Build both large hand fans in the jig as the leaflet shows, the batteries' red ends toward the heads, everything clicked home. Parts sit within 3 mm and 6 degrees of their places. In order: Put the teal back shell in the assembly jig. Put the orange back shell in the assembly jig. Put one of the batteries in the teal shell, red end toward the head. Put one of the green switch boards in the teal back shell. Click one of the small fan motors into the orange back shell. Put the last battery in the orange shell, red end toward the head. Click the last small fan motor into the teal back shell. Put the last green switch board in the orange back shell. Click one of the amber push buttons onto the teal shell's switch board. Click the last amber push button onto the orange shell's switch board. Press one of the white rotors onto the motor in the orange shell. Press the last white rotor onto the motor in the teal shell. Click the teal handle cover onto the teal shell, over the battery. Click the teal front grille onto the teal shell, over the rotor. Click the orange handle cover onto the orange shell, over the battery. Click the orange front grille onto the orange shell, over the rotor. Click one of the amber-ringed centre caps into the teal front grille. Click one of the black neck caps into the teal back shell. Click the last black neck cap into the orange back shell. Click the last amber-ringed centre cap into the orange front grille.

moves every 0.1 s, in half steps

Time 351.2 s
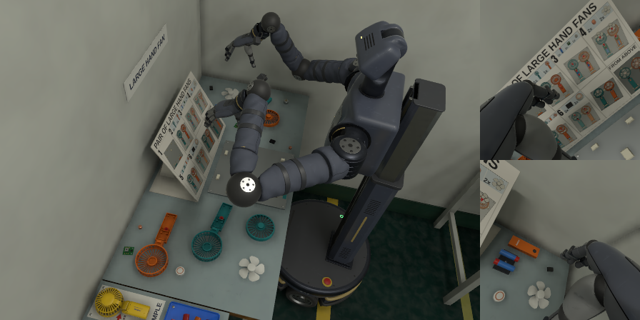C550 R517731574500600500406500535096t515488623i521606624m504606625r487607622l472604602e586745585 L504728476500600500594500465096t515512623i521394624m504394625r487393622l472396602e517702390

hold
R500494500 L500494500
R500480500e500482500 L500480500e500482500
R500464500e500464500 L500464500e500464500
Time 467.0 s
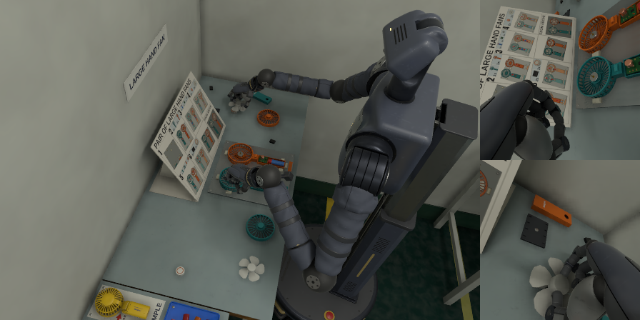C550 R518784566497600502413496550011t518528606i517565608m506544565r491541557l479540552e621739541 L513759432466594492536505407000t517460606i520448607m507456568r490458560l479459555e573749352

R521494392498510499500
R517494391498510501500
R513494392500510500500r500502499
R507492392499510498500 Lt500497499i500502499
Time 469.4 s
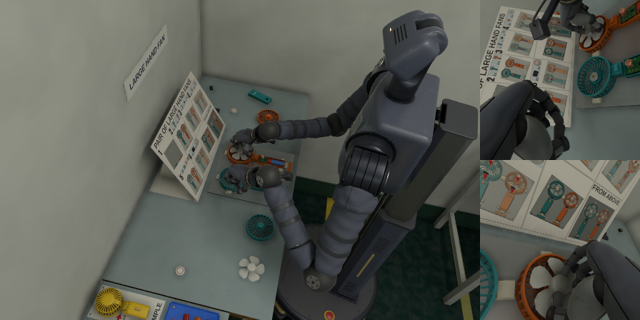C550 R520785496498600502426497567012t517528606i517565608m506545563r490543556l478542551e613753509 L513759432466594492536505407000t517460606i519448608m507456568r490458560l479459555e573749352

hold
hold
R500506500 Lt500497500i500502499
R500514500
R500520500
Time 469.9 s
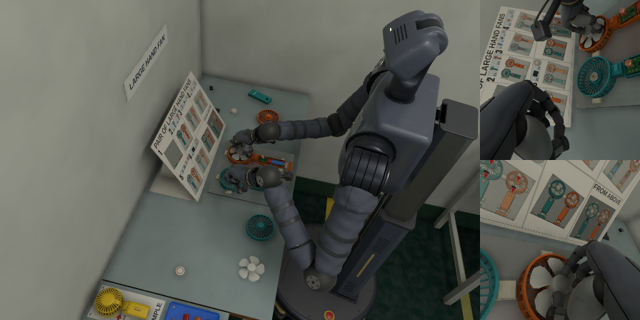C550 R520786496498600502426497567012t517528606i517565608m506545563r490543556l478542551e613753509 L514759432466594492536505407000t517460606i519448608m507456568r490458560l479459555e573749352

R502532501 Lt501498499
R502540501t502516493
R501546502
R501546502
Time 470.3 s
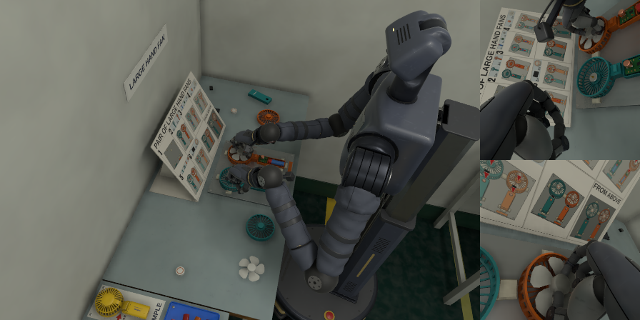C550 R520787496496600502426495567012t517528605i518566606m506545563r490543556l478542551e614753509 L514759432466594492535505407000t517460606i519448608m507456568r490458560l479459555e573749352

R501542502 Lt500499499
R501522502
R501504502 Li501501499
R501502502
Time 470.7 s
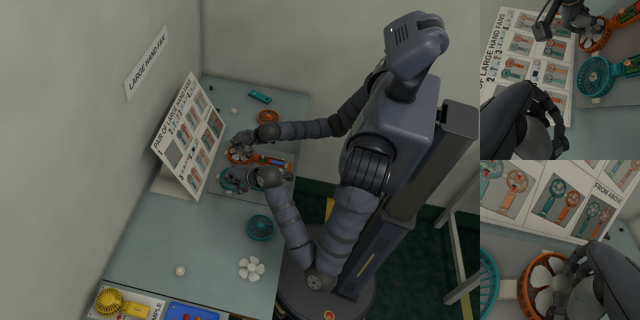C550 R520786496498600502426497567012t517528606i517566607m506545563r490543556l478542551e614754508 L514759432466594492536505407000t517460606i519448608m507456568r490458560l479459555e573749352

R501502502
hold
Li500502499
Rt501512495i503487494
R502500499t500504498i501495498
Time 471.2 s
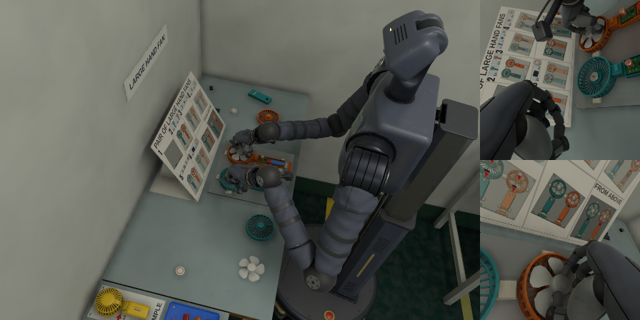C550 R520786496498600502426497567012t518528606i518565608m506545563r490543556l478542551e614754508 L513759432466594492536505407000t517460606i520448607m507456568r490458560l479459555e573749352

R502498499t500499500i500501500
R500494500t499497500i499502500
R501490502t499496500i499503500
R501476504t499496500i499504500e495494510
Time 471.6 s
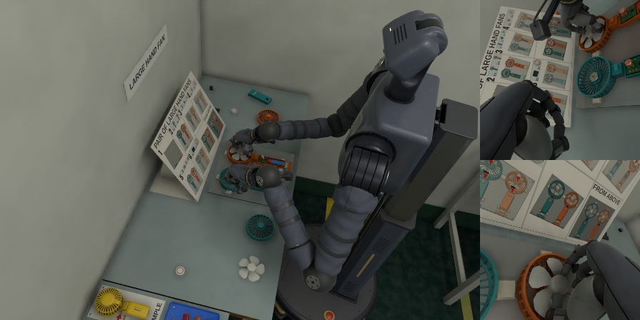C550 R520785496498600502426497567016t517525606i517568608m506545563r490543556l478542551e614754508 L513759432466594492536505407000t517460606i520448607m507456568r490458560l479459555e573749352

R503460510t499495500i499506500m500499505r500498504l500499502
R505448532m500498507r500499503l500498505
R512442555m500499507r500498506l500499504
R515442568m500500506r500499504
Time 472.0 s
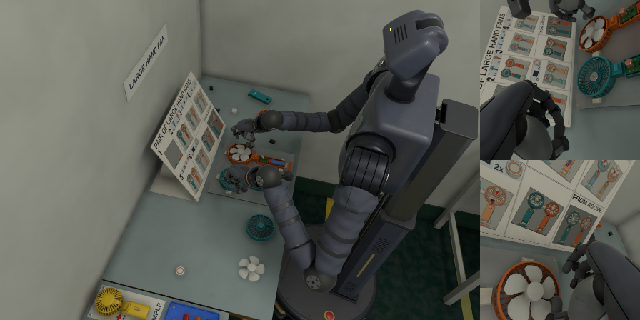C550 R522774503498600502426497567023t516520606i516574608m506543570r490542560l478540555e613752514 L513759432466594492536505407000t517460606i520448607m507456568r490458560l479459555e573749352

R518446576r500500504l501500502
R516450579m500500503r500500502e511482553
R515454575r500500502l500500502e509482552
R513462559r500500502l500500502
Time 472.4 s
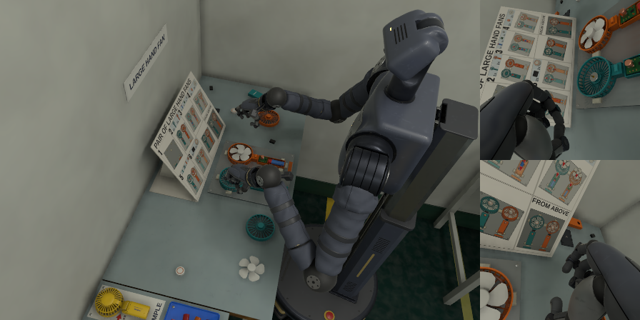C550 R526763520498600502426497567023t516520606i516574608m506543574r490541564l478540557e616748525 L513759432466594492536505407000t517460606i520448607m507456568r490458560l479459555e573749352

R510472541r500500502
R504486522r500499501
Rr500499501l501499501 Lt501498499
R500500500
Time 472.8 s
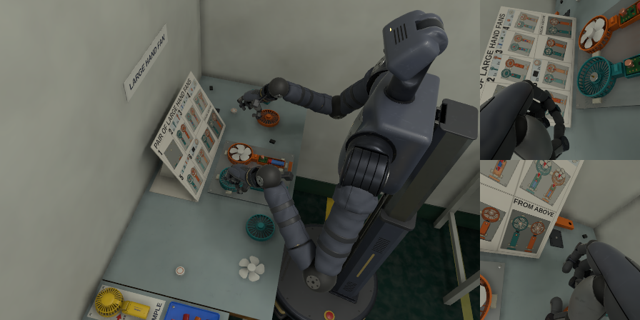C550 R527759526498600502426497567023t516520606i516574608m506543574r490540566l479539560e616747528 L513759432466594492536505407000t517460606i520448607m507456568r490458560l479459555e573749352

hold
B500500501
B500500509
B500500525
R499500498 L499500498 B500500543
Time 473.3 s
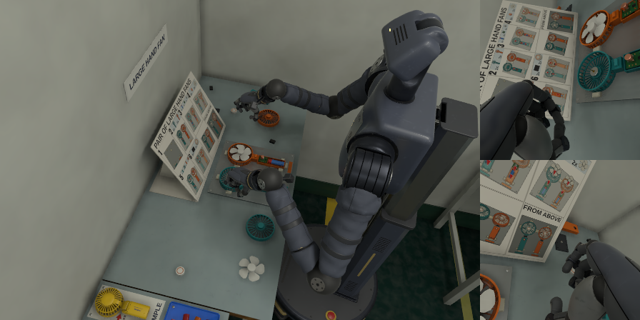C550 R522759521498600502423497564023t516520606i516574608m506543574r490540566l479539560e613747527 L514759427466594490540505409000t517460606i520448607m507456568r490458560l479459555e576749350

R497500497 L499500496 B500500556
B500500563
R499500498 L501500498 B500500564
B500500560
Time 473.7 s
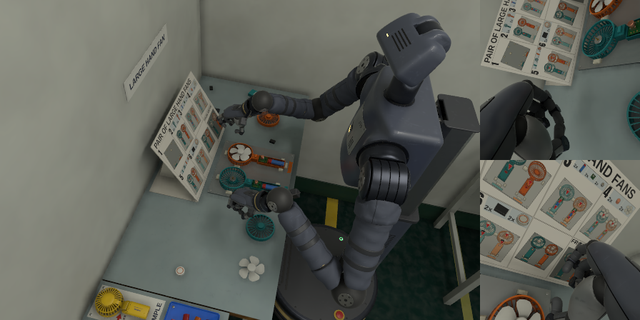C550 R507759498498600502412497548023t516520606i516574608m506543574r490540566l479539560e595747523 L517759404469594484557505418000t517460606i520448607m507456568r490458560l479459555e592749342

B500500550
B500500537
L499500502 B500500520
R501500504
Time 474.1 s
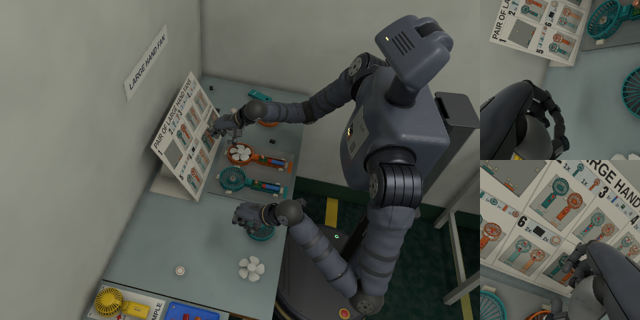C550 R501759486497600502408497539023t516520606i516574608m506543574r490540566l479539560e585747518 L520759393470594482564505424000t517460606i520448607m507456568r490458560l479459555e603749338

hold
hold
L501500502
L500500500
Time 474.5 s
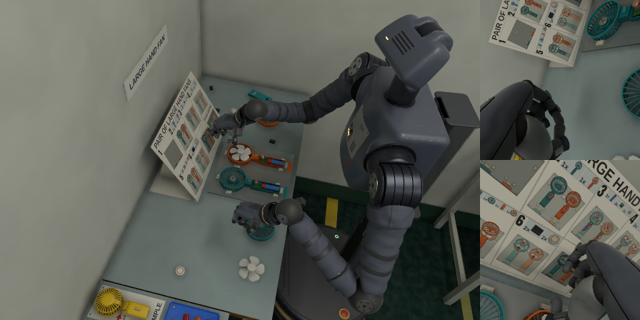C550 R502759487497600502408497539023t516520606i516574608m506543574r490540566l479539560e585747518 L520759394470594481564505424000t517460606i520448607m507456568r490458561l479459555e602749338

Li500501499
hold
hold
R509504523500510500500t500496501i500504500 L507512488505500495500t500501500i500499500
R518510547500522500500 L513530471509500489500t500509501i499490501m500500503r500500502l500500502
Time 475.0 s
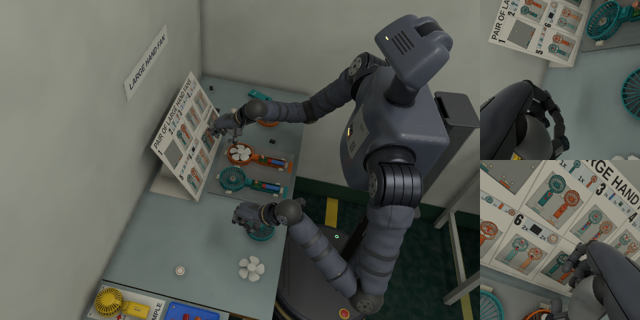C550 R502760489498600502409497542025t516519606i516575608m506543574r490540566l479539560e586747519 L520760393472594483564505424000t517460606i520448607m507456568r490458560l479459555e604748337

R526512561500530500500 L520546455512500484500t499517501i497481501m499500505l500500503
R531512570500536500500 L525558443517502479500t499518500i497481500m499500505r500500502
R530514575500538500500 L526564438518502476500t499512500r500500502
R530516575500536500500 L525562441518500476500t500505500r500500502l500501501e538470466
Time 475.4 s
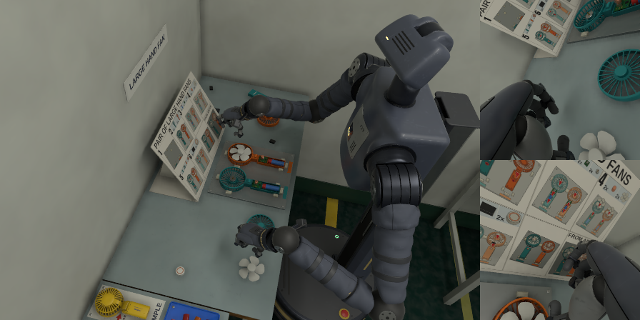C550 R509763504498600502423497564029t516516607i516578608m506543574r490540566l479539560e594749522 L526772382487599494564504423022t516479606i517427608m506456574r490458563l479460557e613742327

R530516575502536499500 L520550453515500481500t500501500i500499500e527480480
R530516577502538499500 L515534466511500487500r500501501l500501501
R530516577500538500500e525500516 L508518483r500501501
R528514575500536500500e523498516 Ll501500501
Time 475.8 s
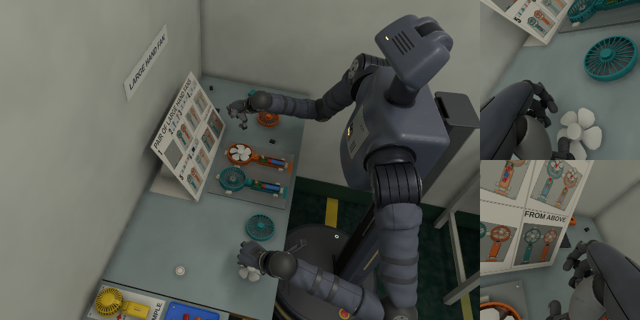C550 R515766521498600502444497583029t516516607i516578608m506543574r490540566l479539560e601749525 L529781374498600502565503424023t516480606i517426608m506456574r490459565l478461559e617738324

R528514575499536498500e520498511 L500500500500500500500r500501501
R530516575499536498500
R530516575502536499500
R530516575502538499500
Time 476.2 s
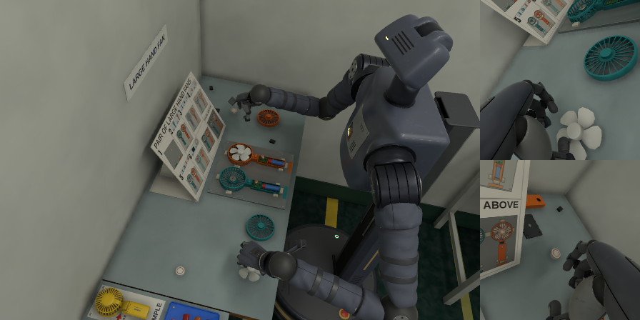C550 R521769535499600502466498594029t516516607i516578608m506543574r490540566l479539560e605749527 L529781374498600503565503424023t516480606i517426608m506456574r490460566l479461559e617738324

R530514575500538500500
R530516575500536500500
R530516575502536499500e507494510
R530514575502536499500e501494512
